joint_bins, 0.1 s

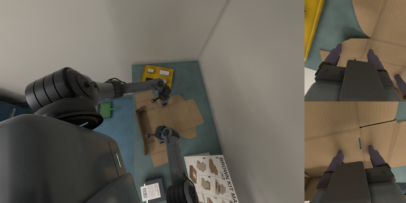R joints 33 -12 -93 45 -49 -43 139, 269 111 815, 0 0 -100, -12 -99 0, 80. L joints 8 27 -17 67 -48 -58 51, 406 357 838, 1 9 -100, -12 -99 -9, 82. Torso joints 672. Base. Head 66 69. Camera 183 51 1779, 15 33 -93, 91 -41 0

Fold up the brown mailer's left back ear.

128 127 128 127 128 128 128 217 131 129 135 117 121 138 123 217 128 128 128 128 128 128
